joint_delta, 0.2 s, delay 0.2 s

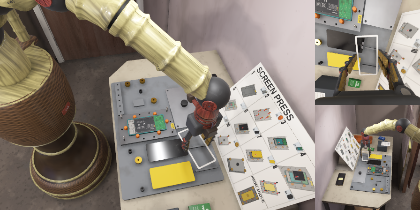R joints 7 45 19 59 0 55 45, 781 -87 85, 1 0 -100, 78 62 1, 71. Torso joints 231. Base. Camera 716 -440 779, -12 56 -82, 97 24 2

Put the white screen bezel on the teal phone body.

R488361572659501413261495 B500500500
